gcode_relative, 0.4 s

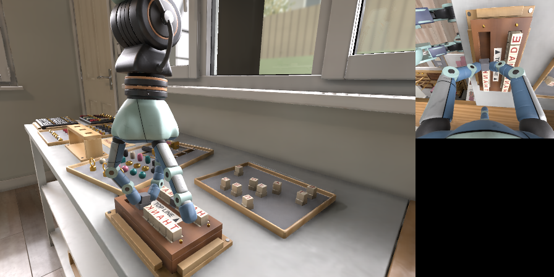R 336 -11 829, -8 -4 -100, 83 -56 -5, 80, tips 0 -15 146, 14 8 148, -97 56 127. Base. Camera 183 -297 1003, 69 68 -25, 71 -71 2

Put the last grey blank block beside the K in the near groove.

G91 G1 X1.5 Y-0.7 Z-6.2 A0.0 B0.0 C0.0 S65.2
